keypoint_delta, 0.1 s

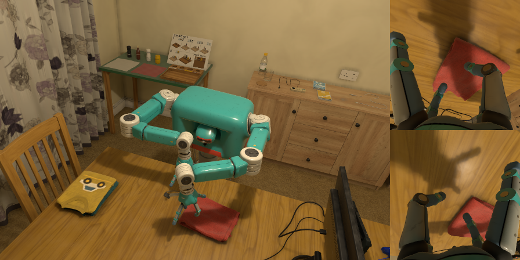R 18 961 981, 5 99 -11, 74 -11 -66, 50, tips 0 -32 123, 96 0 108, 0 32 123, -94 0 110. L 50 953 775, 17 99 0, -72 13 68, 50, tips 0 32 123, 96 0 108, 0 -31 123, -92 0 112. Base. Camera 1056, 4 56 83, 100 -7 0

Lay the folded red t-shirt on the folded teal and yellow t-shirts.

R515509481500501500508498496t500500500i500500500m500499500r497500497 L490509508494500502504499499t500500500i500500500m500500500r497500497
